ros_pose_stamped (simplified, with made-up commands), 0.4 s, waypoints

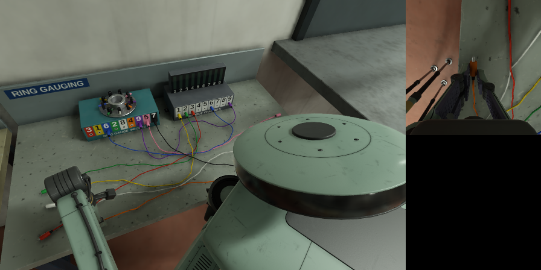R 536 260 57, 0 0 -100, 92 -39 0, 13. Base. Camera 168 288 792, 34 -55 -76, -80 -60 8
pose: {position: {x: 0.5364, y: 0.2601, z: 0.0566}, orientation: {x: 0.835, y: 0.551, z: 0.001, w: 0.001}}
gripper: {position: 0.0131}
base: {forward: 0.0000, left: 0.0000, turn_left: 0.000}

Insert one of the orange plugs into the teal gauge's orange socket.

pose: {position: {x: 0.5868, y: 0.1726, z: 0.0792}, orientation: {x: 0.940, y: 0.341, z: 0.000, w: -0.003}}
gripper: {position: 0.0002}
base: {forward: 0.0001, left: -0.0002, turn_left: 0.000}
